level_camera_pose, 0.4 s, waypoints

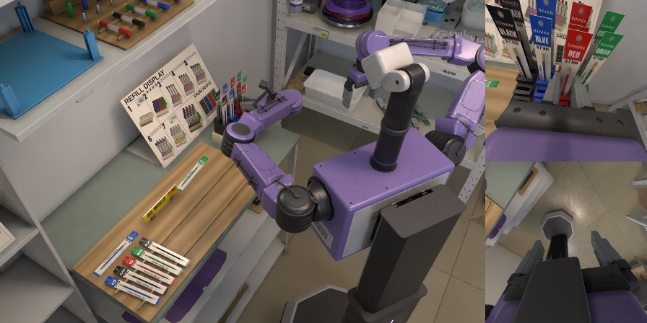R 373 968 1179, 0 100 0, 90 0 43, 94. L -3 1114 1338, -75 42 51, 56 0 83, 24. Base. Camera 1265, -1 73 68, 100 1 0
R593742545500600500590500543094 L499778585425542551556500583024 B500500500

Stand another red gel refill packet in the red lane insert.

L499783585425542551556500583039
